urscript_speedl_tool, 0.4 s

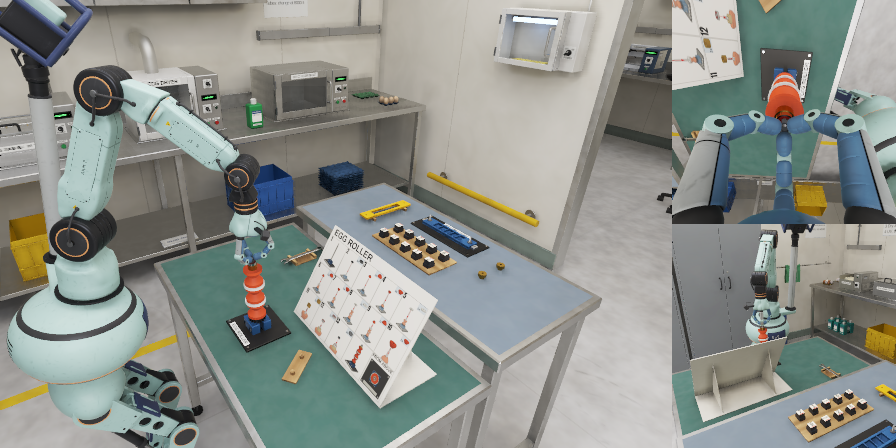R -219 661 1002, 1 100 0, -99 1 -14, 8, tips 0 -12 132, 12 6 132, -9 6 132. Base. Camera 902, 1 48 88, 100 -1 0

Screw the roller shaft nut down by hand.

speedl(in_tool([0.002, -0.001, 0.004, 0.00, 0.00, -0.29]), a=5)
rq_move(235)
set_thumb([0.000, -0.012, 0.004])
set_index([0.015, 0.004, 0.005])
set_middle([-0.013, 0.012, 0.006])
set_base([0.000, 0.000, 0.000])
